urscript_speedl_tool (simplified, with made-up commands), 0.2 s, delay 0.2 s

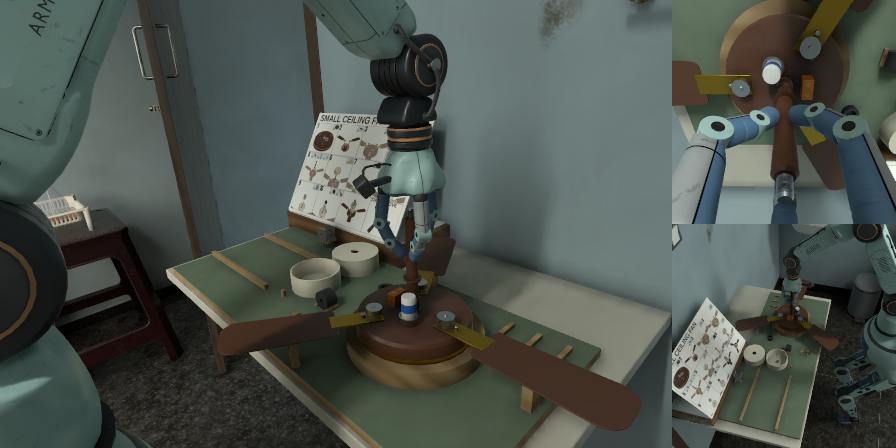R 91 257 565, 0 100 -1, -18 1 98, 12, tips 0 -13 147, 13 6 146, -12 8 146. Base. Camera 1198, -3 35 94, 100 8 0

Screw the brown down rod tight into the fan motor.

speedl(in_tool([0.001, -0.001, -0.001, 0.00, 0.01, 1.84]), a=5)
rq_move(255)
set_thumb([0.000, 0.000, 0.000])
set_index([0.000, 0.000, 0.000])
set_middle([0.000, 0.000, 0.000])
set_base([0.000, 0.000, 0.00])
